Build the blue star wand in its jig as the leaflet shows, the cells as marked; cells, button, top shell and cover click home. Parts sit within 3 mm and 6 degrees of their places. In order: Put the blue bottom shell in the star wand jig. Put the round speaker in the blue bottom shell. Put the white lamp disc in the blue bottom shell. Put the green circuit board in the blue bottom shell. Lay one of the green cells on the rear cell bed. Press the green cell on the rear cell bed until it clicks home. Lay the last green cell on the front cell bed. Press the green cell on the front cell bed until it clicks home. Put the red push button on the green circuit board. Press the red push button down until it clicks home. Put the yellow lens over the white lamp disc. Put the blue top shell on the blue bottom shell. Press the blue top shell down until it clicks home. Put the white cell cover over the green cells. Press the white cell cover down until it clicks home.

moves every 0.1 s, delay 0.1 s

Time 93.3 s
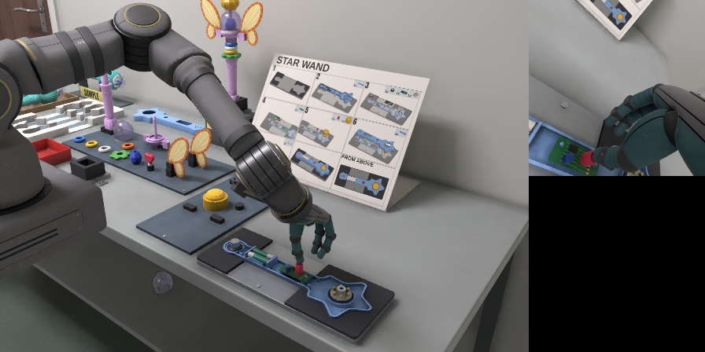C525 R521618426500600499581501558025t513520605i521558606m505558606e453534458

R500515500
Rt497500500
R502501500500500500500i499499500
Rt497500500
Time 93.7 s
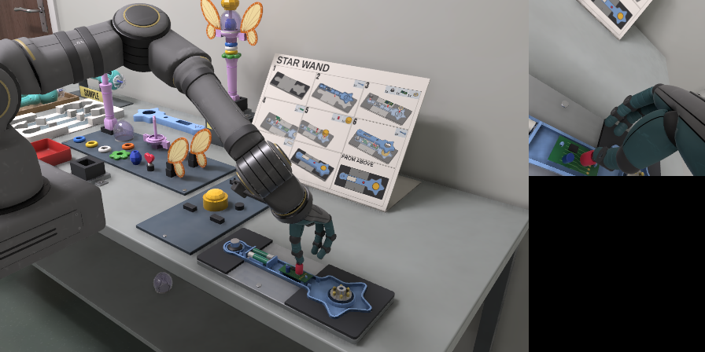C525 R521618426499600499581501558025t513520604i521558606m505558606e453535458

Rt497500500
hold
hold
hold
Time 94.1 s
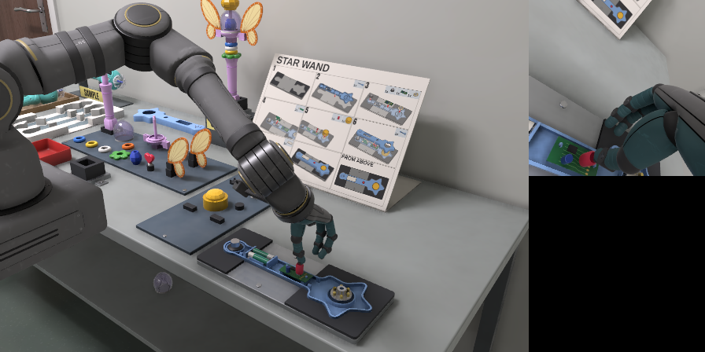C525 R521618426499600499581502558025t512520605i520557606m505558606e453534458

R500504500
R500506500t499501500
R500508500
R500510500t499502500
R500512500
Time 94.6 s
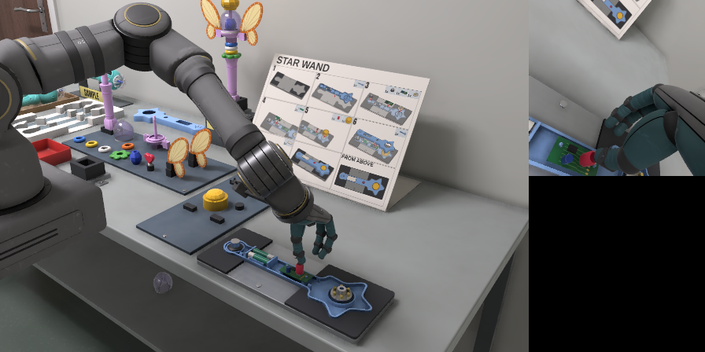C525 R521618426499600499581501558025t512520604i520557606m505558606e453534458

R500514501t499502500
hold
R502501500500500500500t500502500
hold
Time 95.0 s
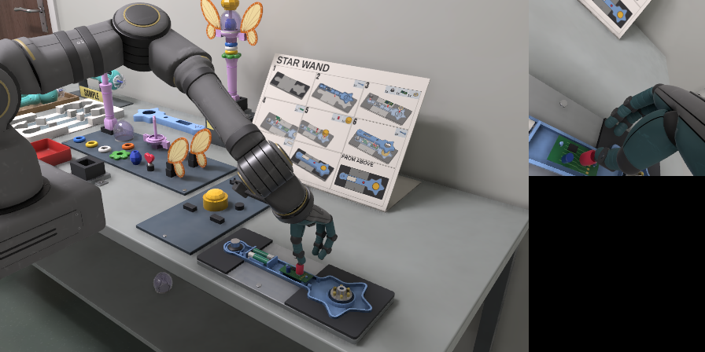C525 R521618426499600498581502558024t512521604i520557606m505558606e453534458

hold
hold
hold
R495495507500499500500t499499500i500503500m500502500
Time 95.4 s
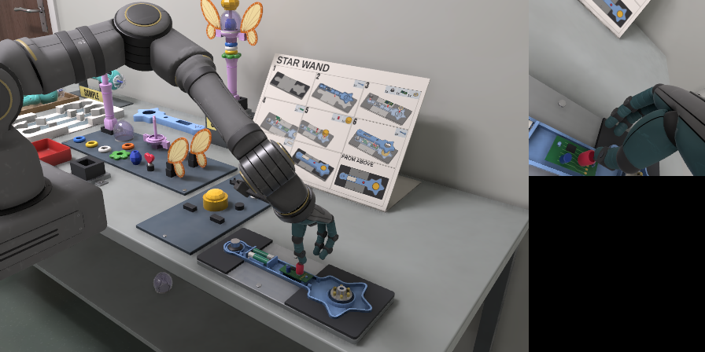C525 R522618426499600498581502558024t513521604i520557606m505558606e453534457

R490489516500498500500t499493500i500508500m500508500
R479488530501496500500t500486500i500513500m500513500e478487521
R471492541501495500500t501482500i500516500m500516500
R465496548501494500500t501482500i500517500m500516500
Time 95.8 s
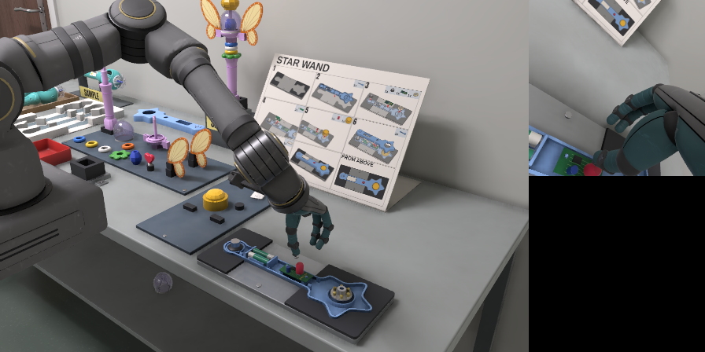C525 R517615433499600499580502561043t512512605i520567606m505568606e447530464

R464497550500494499500
R463498550500493500500i500506499e459485523
R463498551501493500500e458487520
R464498551501493500500e458488517
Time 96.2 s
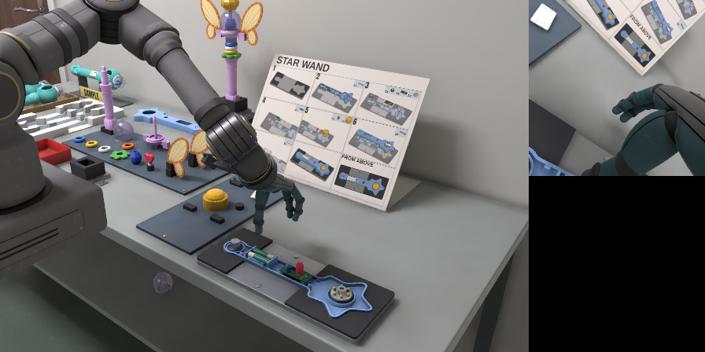C525 R506614449500600499575501566071t513498605i520581606m505581606e436525471

R464498550501494500500e458487513
R464498550500494500500e458487509
R464498550501494500500e459487506
R464498549501494500500e461488503
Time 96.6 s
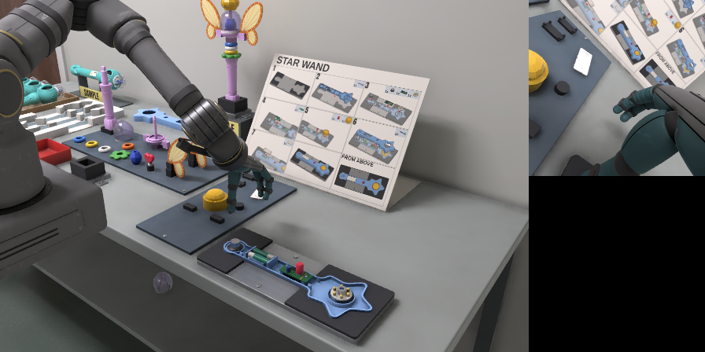C525 R491613470500600499569500572072t513497605i520582605m505581606e417519477

R466498547501494500500e464490501
R472498539500495501500e471492499
R479499529500496501500
R489499516
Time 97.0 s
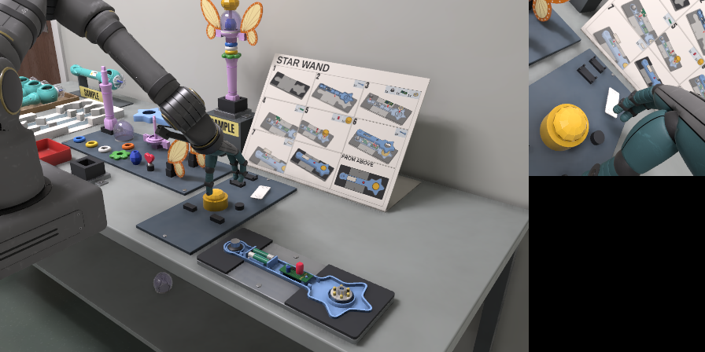C525 R479612487500600500564500577072t513497605i520582605m505581606e405516477

hold
hold
hold
hold
hold
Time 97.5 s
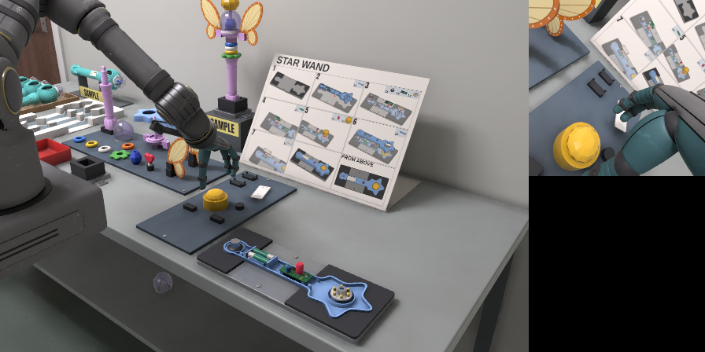C525 R478612489500600500563500578072t513497605i520582605m505581606e404515477

R501500499
hold
R501500499
R501500499
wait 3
R498509502
R495519504
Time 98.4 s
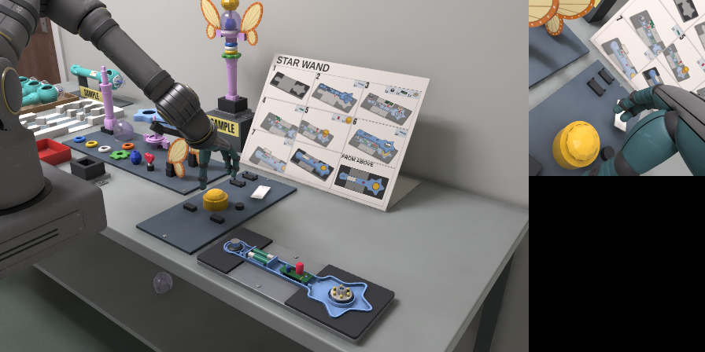C525 R478612489500600500563500578072t513497605i520582605m505581606e405515477

R495526504
R496526503
R499522501e502519508
R500517500e500517507
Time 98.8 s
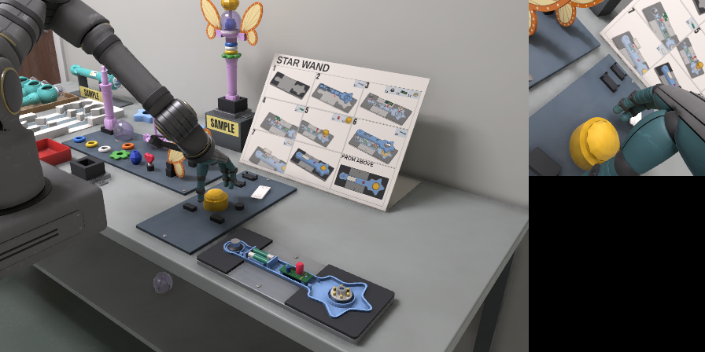C525 R476622491500600500563500578072t513497605i520582605m505581606e406523480

R500509500e499511504
R500504500e498504502
Re500501500
Rt500503500i500497500m500498500
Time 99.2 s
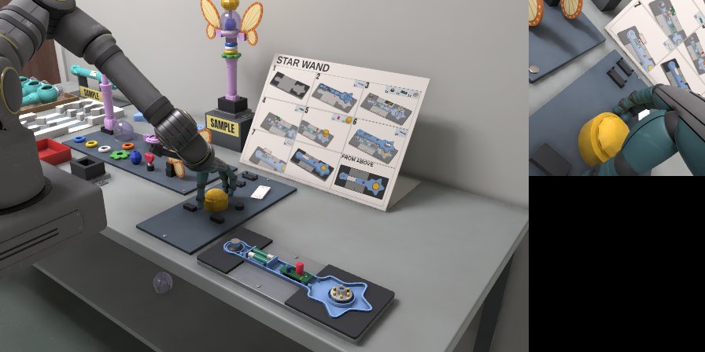C525 R476625491500600500563500578072t513497605i520582605m505581606e405525481

Rt500508500i500491500m500493500
Rt500512500i500488500m500489500
Rt500511500i500488500m500489500
Rt500502500i500499500m500499499
Rt500505500i500498500m500498499
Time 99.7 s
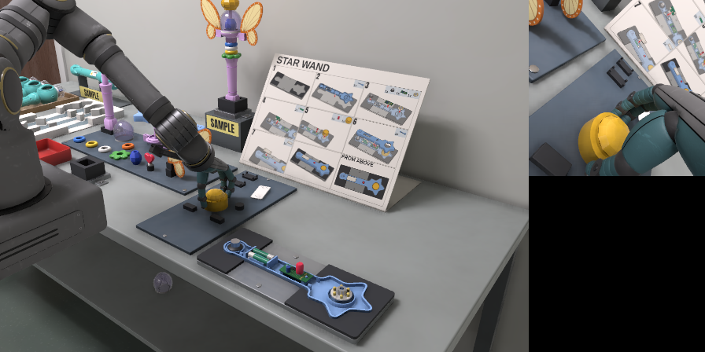C525 R476625491500600500563500578051t513507605i520570605m505571606e405525481

Rt500510499i500496500m500497499
Ri500495500m500495500
Rt501510499i500493499m500494499
Rt501510499i499492499m500493499
Rt501511499
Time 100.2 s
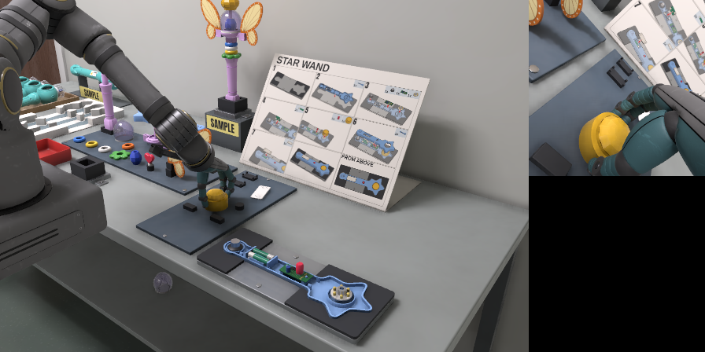C525 R476625491500600500563500578048t513509604i520569605m505570605e405525481

hold
hold
R503488496
R507476491
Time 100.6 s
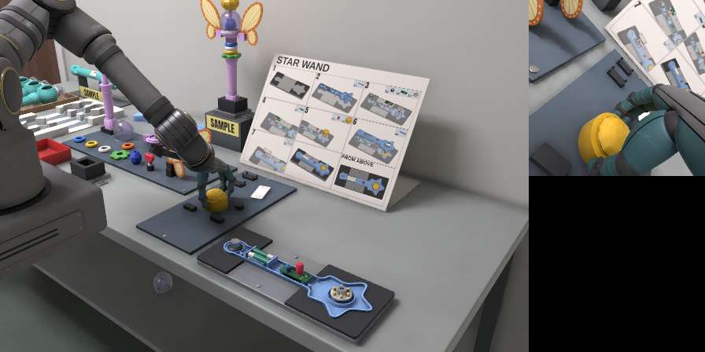C525 R476625491500600500563500578048t513509604i520569605m505569605e405525481

R518471477
R528474463e523489493
R535479453e532497495
R537483450e537502494
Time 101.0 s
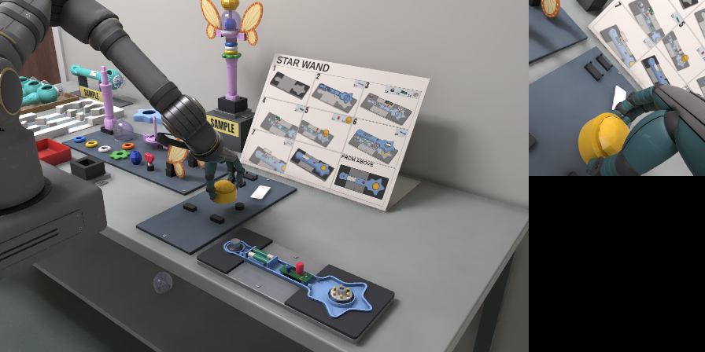C525 R484614479500600500563500578048t513509604i520569605m505569605e412519478

R537487449e542504491
R538491449e544508489
R538495449e546511486
R538498449e548514482
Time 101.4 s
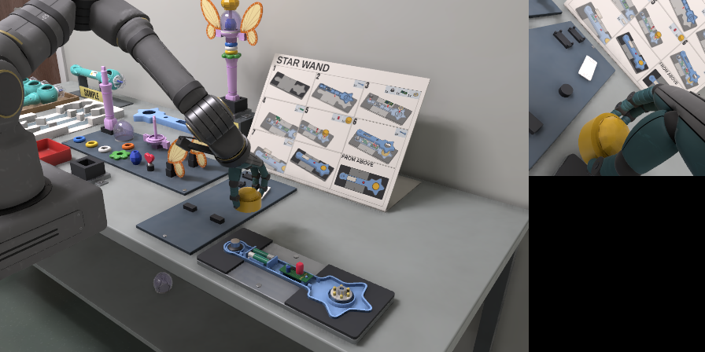C525 R498610460500600500563500578048t513509604i520569605m505569605e428522474

R538499449e547515478
R538500448500500499500e546517474
R538500448
R537501449
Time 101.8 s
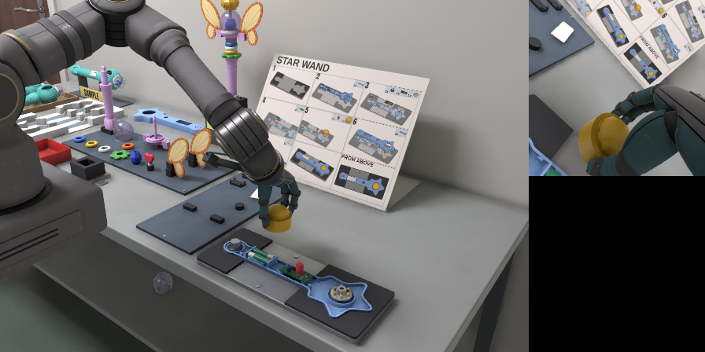C525 R511610441500600501563500578048t513509604i520569605m505569605e445528465

R537501450
R536502451e535519461
R536504452e532521458
R534505454e527522458
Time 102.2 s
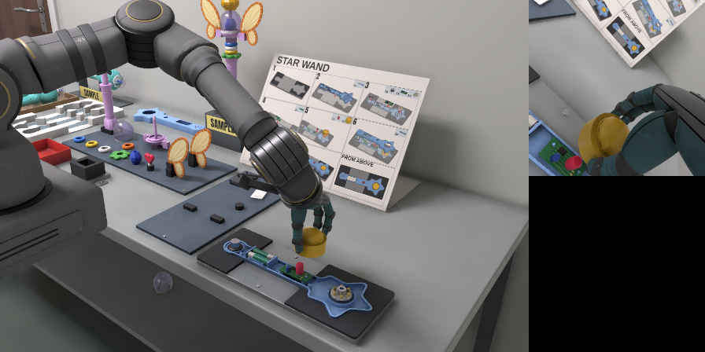C525 R524611423500600501563500578048t513509604i520569605m505569605e458534450

R528505462e521516461
R520504472e515513469
R511502485
R505501494
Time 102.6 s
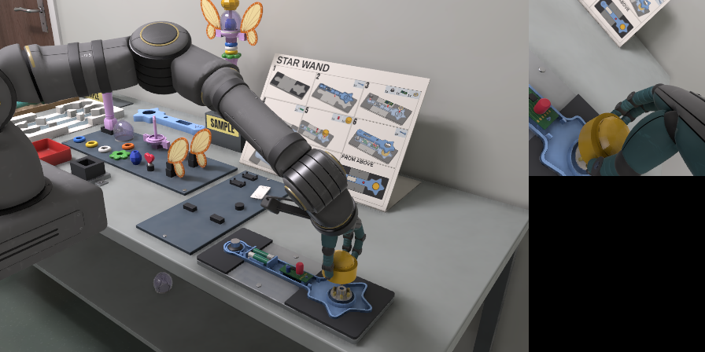C525 R532613411500600501563499578048t513509604i520569605m505569605e464539438

hold
hold
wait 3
R499499501
hold
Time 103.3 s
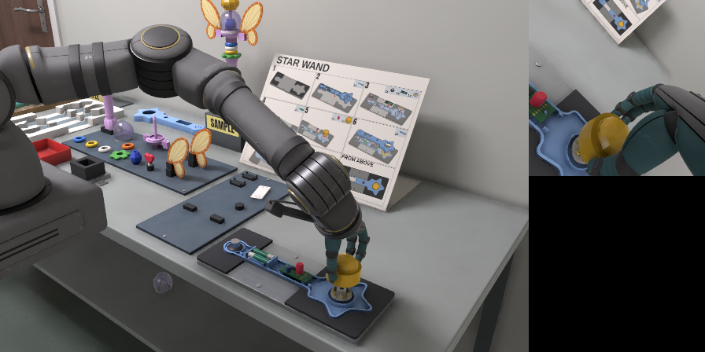C525 R533613411500600501563499578048t513509604i520569605m505569605e464539438

hold
hold
R500510500
R500520500
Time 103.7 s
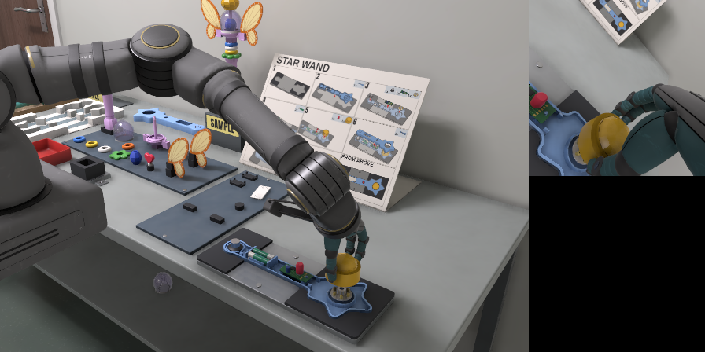C525 R533614411501600501563499578048t513509604i520569605m505569605e464540438

R500525500
R500522500
R500517500
R500512500
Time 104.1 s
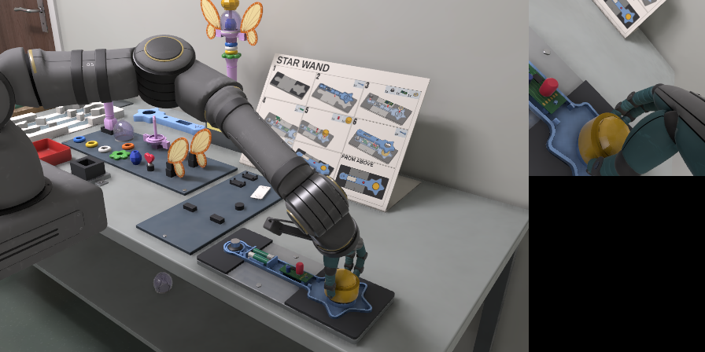C525 R533622411500600501563499578048t513509604i520569605m505569605e465544436

R500506501
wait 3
Rt500506500i500497500m500497500
Rt501500500i500500501m500499500
Rt500499500i500501500m500501500
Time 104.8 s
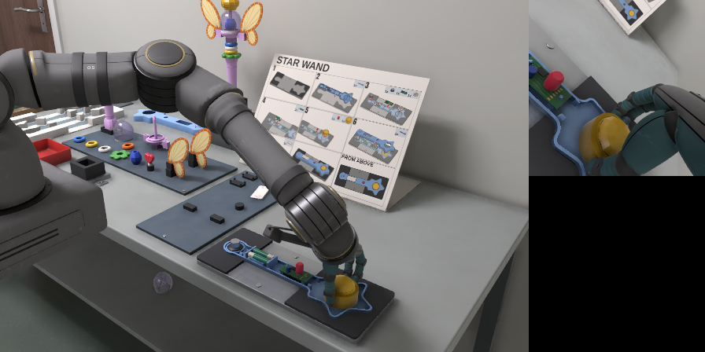C525 R533624411501600501563499578051t513507604i520570605m505570605e465545436

Rt500499500i500501500m500502500
Rt500498500i500502500m500503500
Rt500497500i500503500m500503500
R500500500t500494500i500507500m500506500
hold
Rt500497500
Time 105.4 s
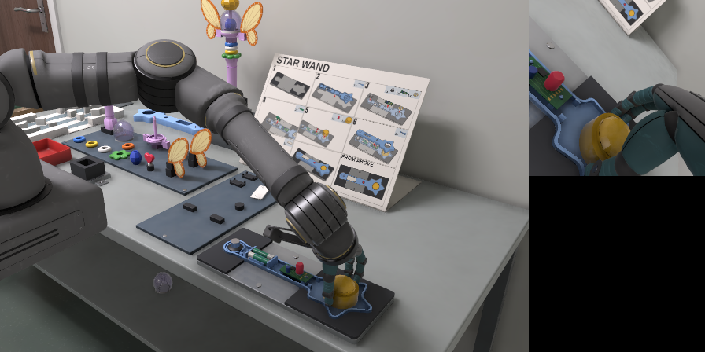C525 R533624411500600501563499578060t513503605i520575605m505575605e465545436

hold
R500493501
R499480502
R493468509t500505500i500495500m500495500
R484462521i500498500m500498500e487473529
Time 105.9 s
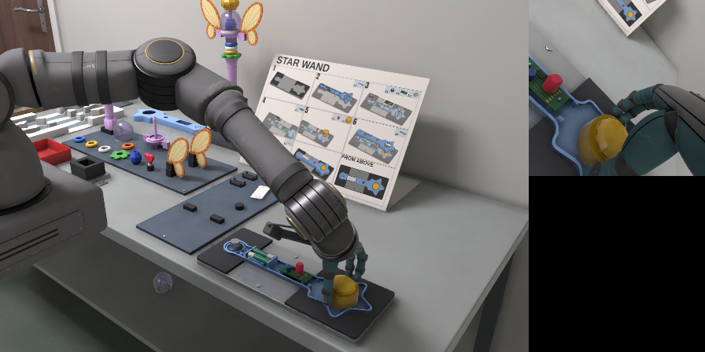C525 R532621411500600501563499578064t513501605i520577605m505577605e465543437

R475461533t500502500m500498500e479470540
R470462540t500502500i500499500m500499500e472469544
R468463543t500506500i500496500m500496500e467468542
R467464544500499501500t500501500i500499500m500499500e462468539
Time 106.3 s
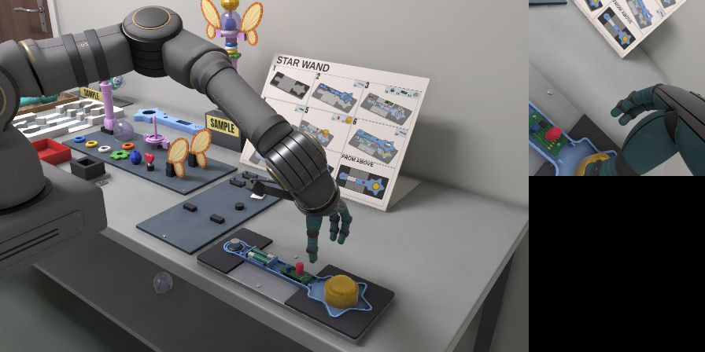C525 R525607421501600500563499578057t513505605i520575605m505574605e458533449

R466465544t500505500i500498500m500497500e458469535
R465467545t500498500i500500499m500501500e454471531
R464472546i500499500e450475529
R463477548i500501500m500501500e446478526
